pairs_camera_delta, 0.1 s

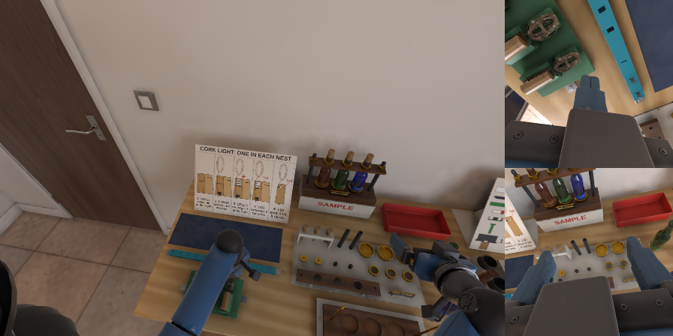R 399 183 600, 15 -20 97, 98 13 -12, 94. L -54 352 841, 4 66 75, 76 -50 40, 0. Base. Camera 946, 0 -68 -73

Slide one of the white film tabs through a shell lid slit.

R: position x=+0 y=+0 z=+0 | L: position x=-18 y=+17 z=-19 rotation rx=+1.0 ry=-14.7 rz=-16.4 | base forward=+0 left=+0 turn_left=+0.0
